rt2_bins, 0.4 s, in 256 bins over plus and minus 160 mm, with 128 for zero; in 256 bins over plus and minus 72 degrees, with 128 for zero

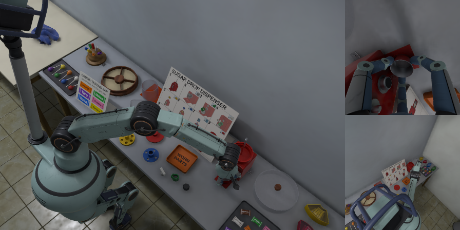R 357 -548 28, 14 2 -99, -55 83 -6, 43, tips 0 -30 147, 26 13 146, -26 14 146. Base. Camera -263 -798 1324, 44 41 -80, 69 -72 1

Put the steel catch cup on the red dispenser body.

0 128 128 128 128 128 128 159 128 121 129 133 132 129 122 131 129 128 128 128
